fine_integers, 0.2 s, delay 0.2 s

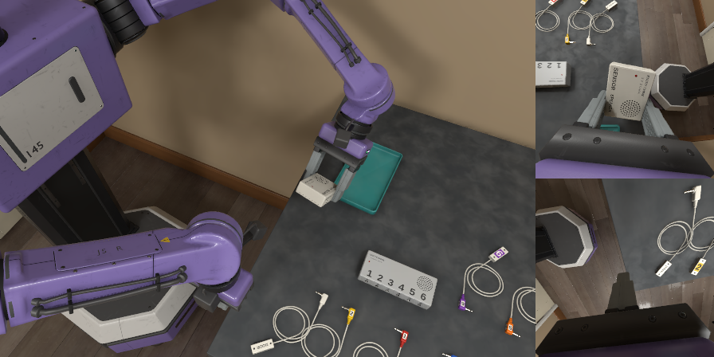R 540 -68 77, 0 0 -100, 100 5 0, 0. L 579 221 100, -5 -54 -84, -99 10 0, 60. Camera 720 -223 762, -30 49 -82, 85 53 1
54027,-6790,7746,-21646,-22727,-25,0,57909,22133,9953,17862,-19768,5303,5987

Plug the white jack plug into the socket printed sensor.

55970,-5070,7416,-22055,-23155,-928,0,57617,22891,10069,18778,-18716,5904,4979
